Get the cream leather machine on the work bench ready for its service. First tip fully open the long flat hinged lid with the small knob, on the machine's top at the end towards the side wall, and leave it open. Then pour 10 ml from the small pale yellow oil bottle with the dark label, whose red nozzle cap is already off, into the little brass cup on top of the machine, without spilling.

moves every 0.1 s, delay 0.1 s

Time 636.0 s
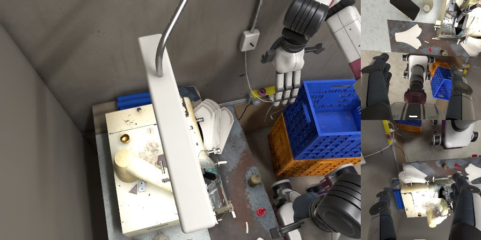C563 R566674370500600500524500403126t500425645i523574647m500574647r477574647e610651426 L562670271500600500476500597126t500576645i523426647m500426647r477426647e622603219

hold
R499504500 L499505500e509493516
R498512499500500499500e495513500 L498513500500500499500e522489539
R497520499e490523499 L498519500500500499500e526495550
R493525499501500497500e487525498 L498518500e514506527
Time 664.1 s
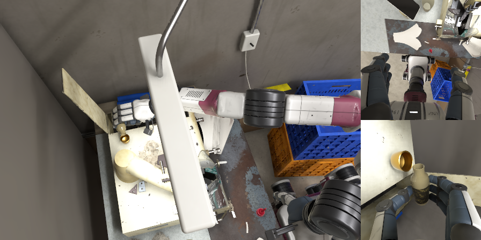C563 R445737369414550489451414487030t500475645i523523646m500523647r477523646e552664342 L562678271500600500476500597126t500576645i523426647m500426647r477426647e628604230

R500499499503500502500
R500499499503500501500
hold
hold
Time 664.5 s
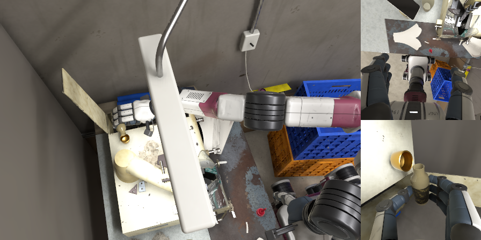C563 R444736368413549491453413483030t500475645i523523646m500523647r477523646e552664340 L562678271500600500476500597126t500576645i523426647m500426647r477426647e628604230

hold
hold
hold
hold
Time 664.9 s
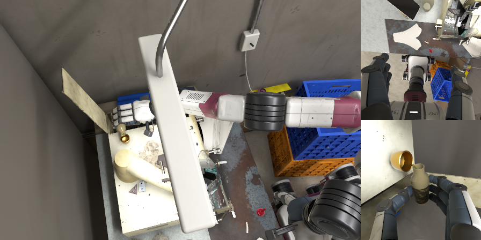C563 R444736368413549491453413483030t500475645i523523646m500523647r477523646e552664340 L562678271500600500476500597126t500576645i523426647m500426647r477426647e628604230

R500499500502500501500
R500499500503500502500
R501499499503500501500
R501499500503500501500
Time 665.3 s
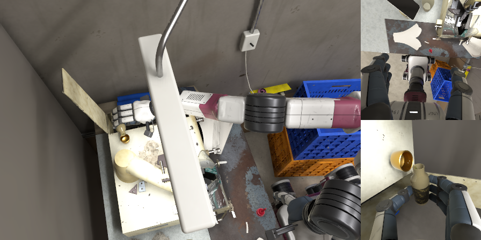C563 R444736368413548492454413481030t500475645i523523646m500523647r477523646e552665338 L562678271500600500476500597126t500576645i523426647m500426647r477426647e628604230

R500499500
hold
hold
hold
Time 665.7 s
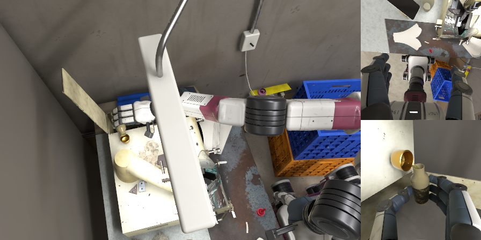C563 R444736368412547493455413479030t500475645i523523646m500523647r477523646e553665337 L562678271500600500476500597126t500576645i523426647m500426647r477426647e628604230

hold
hold
R500500500501500501500
R500499500502500501500
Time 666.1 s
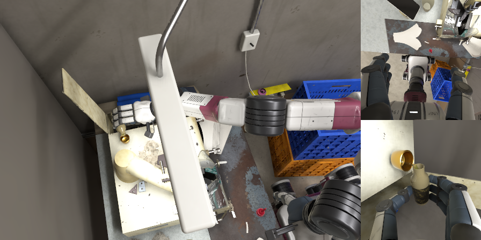C563 R444736368412547493455413479030t500475645i523523646m500523647r477523646e553665337 L562678271500600500476500597126t500576645i523426647m500426647r477426647e628604230

R500499499502500501500
R500499499502500501500
hold
hold
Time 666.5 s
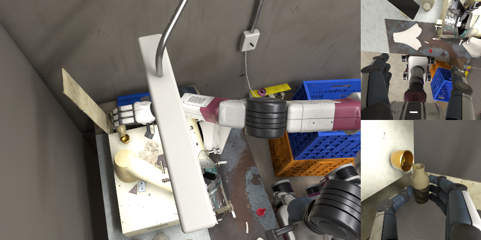C563 R444735368411546495456413476030t500475645i523523646m500523647r477523646e553665336 L562678271500600500476500597126t500576645i523426647m500426647r477426647e628604230

hold
hold
hold
R500500500501500500500
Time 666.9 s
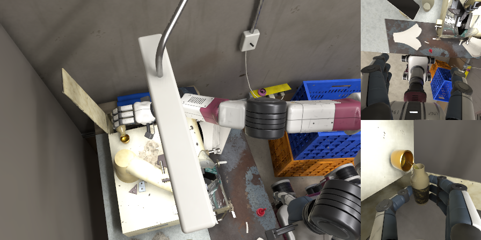C563 R444735368411546495456413476030t500475645i523523646m500523647r477523646e553666335 L562678271500600500476500597126t500576645i523426647m500426647r477426647e628604230

R501499500502500501500
R501499500502500501500
R500499500502500501500
hold
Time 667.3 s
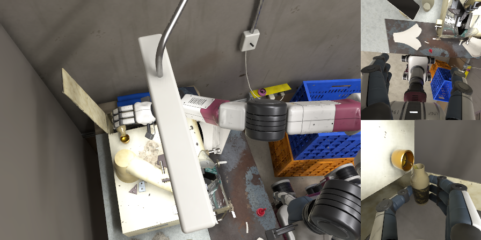C563 R445735368411545496457413474030t500475645i523523646m500523647r477523646e553666334 L562678271500600500476500597126t500576645i523426647m500426647r477426647e628604230

hold
hold
hold
hold
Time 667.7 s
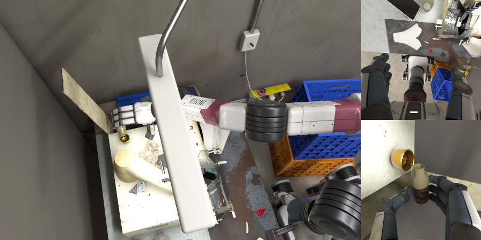C563 R445735368411545496458414473030t500475645i523523646m500523647r477523646e553666334 L562678271500600500476500597126t500576645i523426647m500426647r477426647e628604230

R500500500501500500500
hold
hold
hold
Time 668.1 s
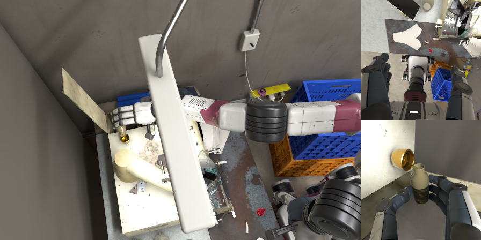C563 R445735368411545497458414472030t500475645i523523646m500523647r477523646e553666333 L562678271500600500476500597126t500576645i523426647m500426647r477426647e628604230

hold
hold
hold
hold
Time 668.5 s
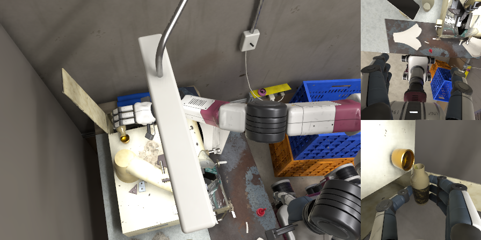C563 R445735368411545497458414472030t500475645i523523646m500523647r477523646e553666333 L562678271500600500476500597126t500576645i523426647m500426647r477426647e628604230

hold
hold
R500500500499500500500
R500502500494500498500
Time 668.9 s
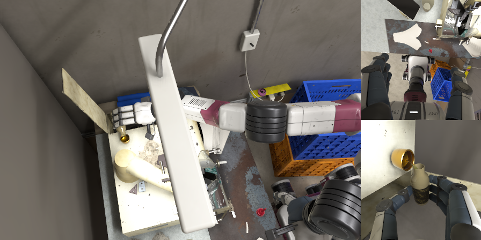C563 R445735368411545497458414472030t500475645i523523646m500523647r477523646e553666333 L562678271500600500476500597126t500576645i523426647m500426647r477426647e628604230

R499503502488500495500
R499504503486500494500
R500504502487500494500
R500503501490499495500
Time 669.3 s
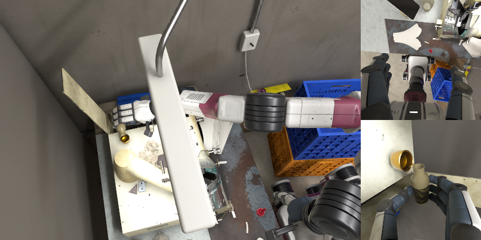C563 R444736369413549490453413485030t500475645i523523646m500523647r477523646e552664340 L562678271500600500476500597126t500576645i523426647m500426647r477426647e628604230

R500501501493499496500
R500501501496500498500
hold
hold
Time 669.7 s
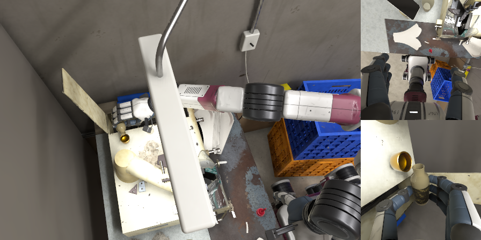C563 R444737369416552484448415494030t500475645i523523646m500523647r477523646e552664346 L562678271500600500476500597126t500576645i523426647m500426647r477426647e628604230

hold
hold
hold
hold
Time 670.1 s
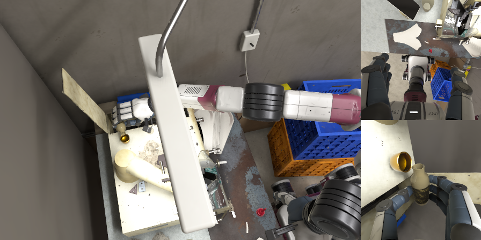C563 R444737369416552484448415494030t500475645i523523646m500523647r477523646e552664346 L562678271500600500476500597126t500576645i523426647m500426647r477426647e628604230

hold
hold
hold
hold
